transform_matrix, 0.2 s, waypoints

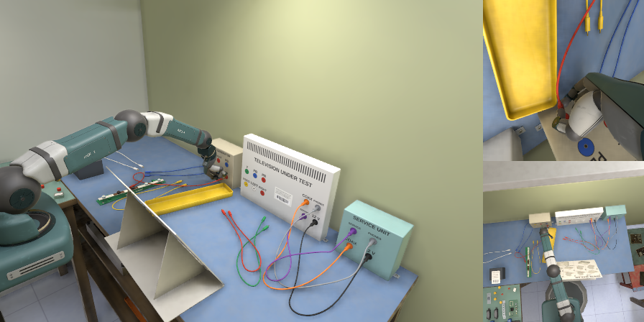R 813 125 46, 61 -47 -64, -7 78 -63, 1, tips 19 34 107, 19 55 107, 7 44 63. Base. Camera 14 -795 720, 63 64 -43, 73 -68 5
matrix: -0.791 -0.067 0.609 0.813 -0.424 0.777 -0.465 0.125 -0.442 -0.626 -0.643 0.046; gripper: 0.001; thumb: 0.019 0.034 0.107; index: 0.019 0.055 0.107; middle: 0.007 0.044 0.063
base: 0.000 0.000 0.000

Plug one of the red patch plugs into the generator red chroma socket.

matrix: -0.790 -0.068 0.610 0.818 -0.425 0.778 -0.463 0.126 -0.442 -0.625 -0.643 0.046; gripper: 0.000; thumb: 0.019 0.046 0.100; index: 0.021 0.046 0.101; middle: 0.006 0.044 0.063
